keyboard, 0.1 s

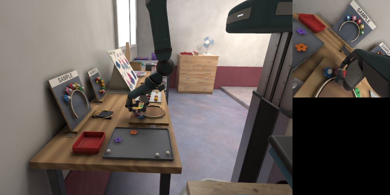R -40 302 639, -2 100 0, -99 -2 12, 0, tips 17 35 106, 19 56 108, 7 44 68. Base. Camera 327, 0 34 94, 100 -1 0

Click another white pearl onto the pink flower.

> f4 x1 thumb 0 2 -2 index 0 -1 -2 middle 0 0 -1
